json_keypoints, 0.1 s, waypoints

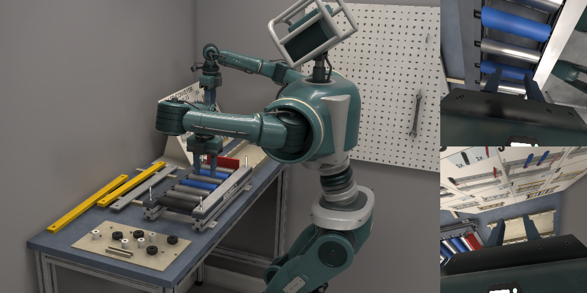R 540 -342 1020, 0 -1 -100, -2 -100 1, 38. L 367 77 908, -1 -1 -100, -100 1 1, 46. Base. Camera -318 1537 1586, 37 -86 -34, -92 -40 1
{"right": {"points": [539.3, -340.6, 1139.9, 540.4, -312.6, 1019.6, 539.2, -370.6, 1020.1]}, "left": {"points": [367.9, 78.2, 1028.4, 333.5, 77.4, 908.7, 399.9, 77.0, 908.1]}, "base": [0.0, 0.0, 0.000]}

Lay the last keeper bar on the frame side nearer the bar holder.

{"right": {"points": [539.4, -341.2, 1140.8, 540.4, -312.6, 1020.8, 539.5, -370.5, 1020.9]}, "left": {"points": [419.0, 82.9, 1034.4, 386.1, 83.4, 914.3, 452.5, 82.9, 914.5]}, "base": [0.0, -0.6, 0.000]}
